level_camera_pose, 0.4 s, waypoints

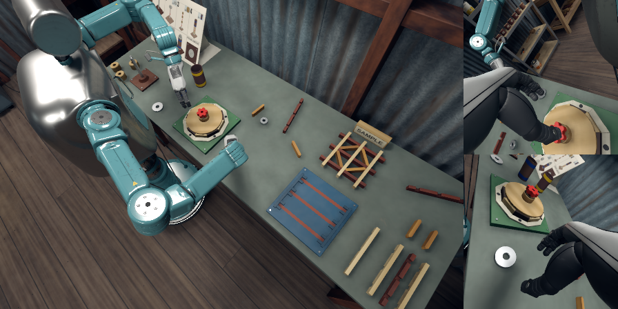R -94 845 436, 0 100 0, -9 0 100, 62, tips 15 8 124, 21 85 125, 4 85 125. L -282 752 656, 0 100 0, -32 0 95, 66, tips 15 -6 124, 21 -87 125, 4 -87 125. Base. Camera 967, -10 88 46, 99 12 0
R477711359500600500491500600062t500500500i500500500m500500500 L430688414500600500468500595066t500500500i500500500m500500500 B500500500

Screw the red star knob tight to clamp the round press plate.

done
